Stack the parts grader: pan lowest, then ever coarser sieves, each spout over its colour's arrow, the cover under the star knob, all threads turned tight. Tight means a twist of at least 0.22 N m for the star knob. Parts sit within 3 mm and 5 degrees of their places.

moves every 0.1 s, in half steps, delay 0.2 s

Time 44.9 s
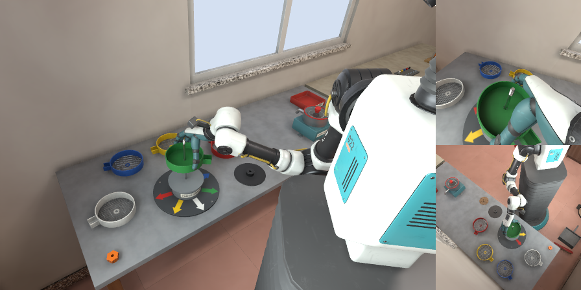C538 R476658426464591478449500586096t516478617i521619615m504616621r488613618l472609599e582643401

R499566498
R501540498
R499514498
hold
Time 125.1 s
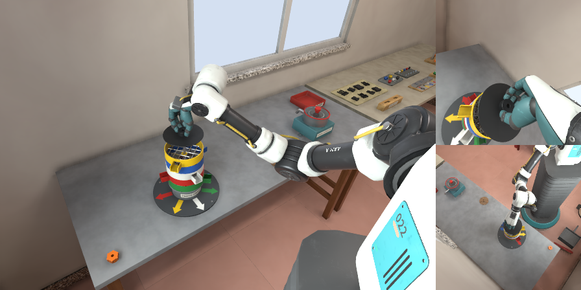C538 R475625424500600500424500565024t515527624i521565625m504568625r487561622l472564609e557622388

hold
hold
R501506498
R504516499
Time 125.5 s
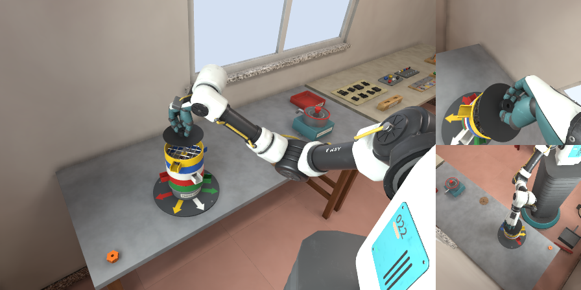C538 R475626424500600500424500565024t515527624i521565625m504568625r487561622l472564609e557622388

R504514499
hold
hold
hold
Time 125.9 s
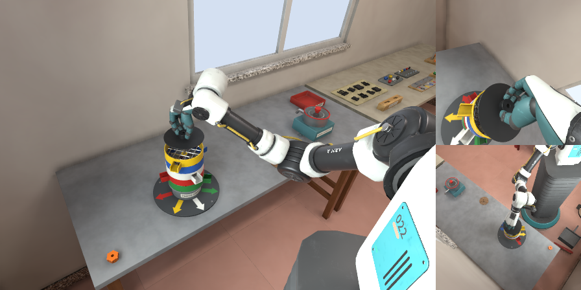C538 R475628425500600500424500565024t515527624i521565625m504568625r487561622l472564609e559623388

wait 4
R501504496
R498512494
R499518496
R499516498
R501508498
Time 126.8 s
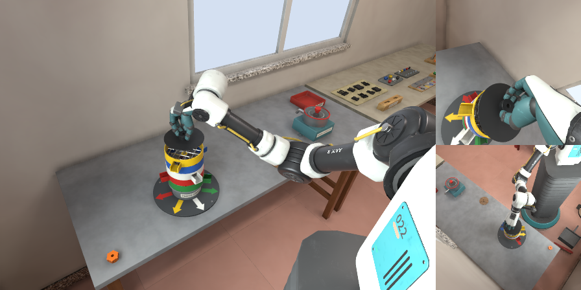C538 R475630424500600500424500565024t515527624i521565625m504568625r487561622l472564609e559624387

hold
hold
R501514498
R499530498
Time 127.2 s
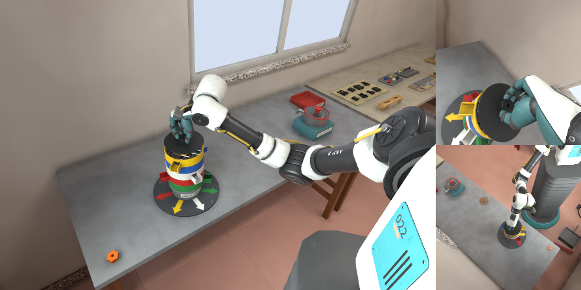C538 R475632424500600500424500565024t515527624i521565625m504568625r487561622l472564609e560625387

R501532498
R499520498
R501508498
hold
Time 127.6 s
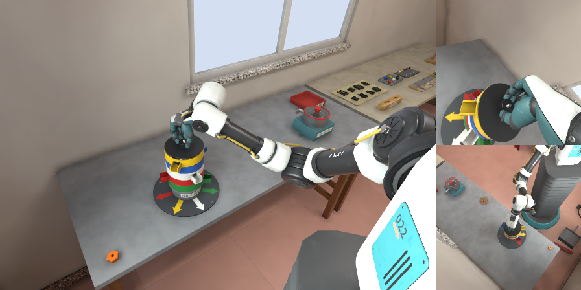C538 R475638425500600500424500565024t515527624i521565625m504568625r487561622l472564609e561626385

hold
Rt501515496i499492498m501493498
Rt500504500i500504501m501500500r500496497l500499500
Rt500488503i501521503m501514502r502482484l504488494
Rt500472502i502536500m501528501r502478465l507477478
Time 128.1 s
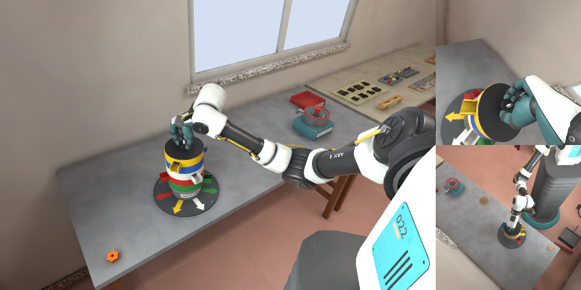C538 R475639425500600500424500565025t515527624i521566625m504568625r487560621l472563609e562627385

Rt499465499i502532498m502534500r502484454l507476459
Rt500474497i502520496r501496463l502489460
Rt500484496m501513498r500502481l500499474
Rr500502494l500502492
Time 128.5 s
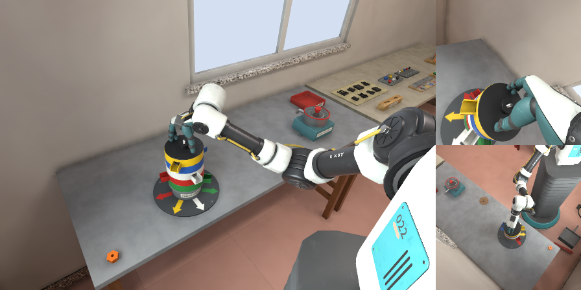C538 R475639425500600500424500565086t515498626i523600626m506598627r490538578l479537578e562627385

Rr500501497l501500498
Rt500499500i500501500l500500498
Rr500500499l500500498
hold
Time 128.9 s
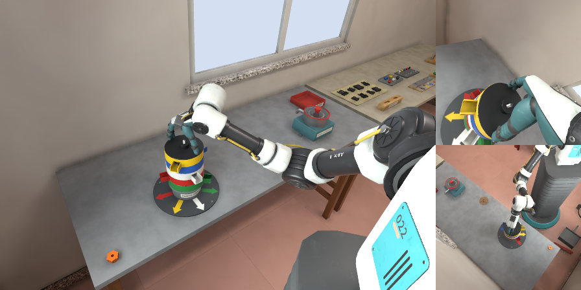C538 R475639425500600500424500565096t515487623i524606624m506606625r490540566l479539561e562627385

hold
R498466492500496500500t500511501i500488501m500487500
R493440481500492500500t500512501
R474446451500484500500t500514501i500487500m500488500
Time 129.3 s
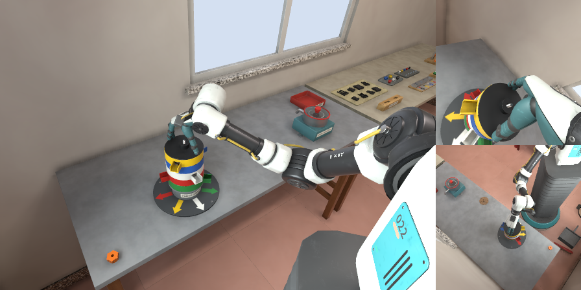C538 R475639424500600500424500565096t515488623i524606624m506606625r490540566l479539560e562627385

R457480418500476500500i500489500m500488500
R444506399500470500500i500488500m500488500
R440520398500470500500i500487500m500488500
R439532403500470500500t500501498i500495500m500495500
